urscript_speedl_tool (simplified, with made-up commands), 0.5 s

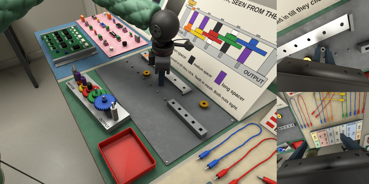R 227 202 84, 0 100 0, 51 0 -86, 110. L 62 472 542, 0 100 0, -8 0 -100, 14. Camera 485, -3 70 72, 100 4 0

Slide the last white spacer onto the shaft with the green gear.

right: speedl(in_tool([0.000, 0.000, 0.000, 0.00, 0.00, 0.00]), a=5)
right: rq_move(0)
left: speedl(in_tool([-0.051, 0.028, -0.079, 0.00, -0.01, 0.19]), a=5)
left: rq_move(254)
